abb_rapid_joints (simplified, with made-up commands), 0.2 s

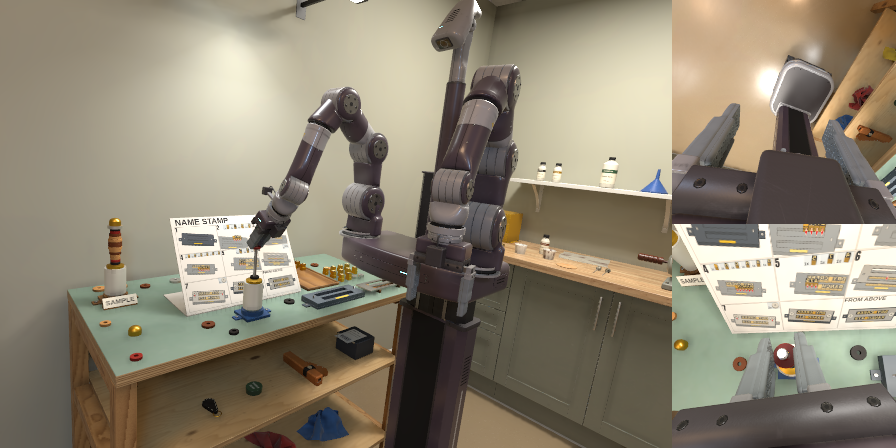R joints 4 1 36 123 -76 39 -34, 334 -346 1088, 9 -62 -78, -99 -15 0, 24. L joints 11 -10 24 133 0 33 0, 274 232 1102, -1 0 -100, 20 -98 0, 94. Torso joints 811. Base. Camera 915 606 1363, -68 -72 -18, -74 67 10
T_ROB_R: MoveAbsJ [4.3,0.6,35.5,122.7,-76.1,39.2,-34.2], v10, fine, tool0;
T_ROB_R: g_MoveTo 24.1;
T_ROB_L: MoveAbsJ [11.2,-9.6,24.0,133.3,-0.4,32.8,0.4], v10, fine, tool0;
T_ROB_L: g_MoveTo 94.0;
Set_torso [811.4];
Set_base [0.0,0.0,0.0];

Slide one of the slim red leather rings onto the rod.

T_ROB_R: MoveAbsJ [4.6,3.4,43.1,118.6,-84.2,37.9,-24.3], v200, fine, tool0;
T_ROB_R: g_MoveTo 0.0;
T_ROB_L: MoveAbsJ [11.1,-9.6,24.0,133.3,-0.4,32.9,0.6], v10, fine, tool0;
